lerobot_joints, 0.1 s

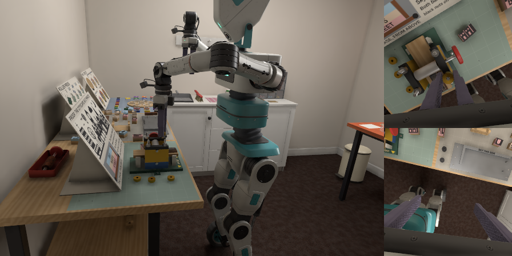R joints 138 57 -90 125 -44 106 -105, 262 -217 1196, 0 0 -100, 0 -100 0, 128. L joints 106 29 -109 99 102 -77 42, 460 113 969, 1 0 -100, -41 -91 0, 25. Torso joints 397. Base. Camera 654 1122 1327, -29 -91 -31, -96 29 5
{"right_j1.pos": 137.8, "right_j2.pos": 56.5, "right_j3.pos": -89.9, "right_j4.pos": 125.2, "right_j5.pos": -44.2, "right_j6.pos": 105.6, "right_j7.pos": -104.5, "right_grip.pos": 100, "left_j1.pos": 106.0, "left_j2.pos": 28.7, "left_j3.pos": -109.4, "left_j4.pos": 98.7, "left_j5.pos": 102.1, "left_j6.pos": -76.6, "left_j7.pos": 42.0, "left_grip.pos": 19, "t1.pos": 396.7, "forward.pos": 0.0, "left.pos": 0.0, "turn_left.pos": 0.0}

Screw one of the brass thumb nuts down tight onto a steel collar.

{"right_j1.pos": 137.9, "right_j2.pos": 56.4, "right_j3.pos": -89.8, "right_j4.pos": 125.3, "right_j5.pos": -44.1, "right_j6.pos": 105.5, "right_j7.pos": -104.3, "right_grip.pos": 100, "left_j1.pos": 104.2, "left_j2.pos": 29.6, "left_j3.pos": -107.1, "left_j4.pos": 98.9, "left_j5.pos": 101.0, "left_j6.pos": -78.5, "left_j7.pos": 12.7, "left_grip.pos": 0, "t1.pos": 396.9, "forward.pos": 0.0, "left.pos": 0.1, "turn_left.pos": 0.0}
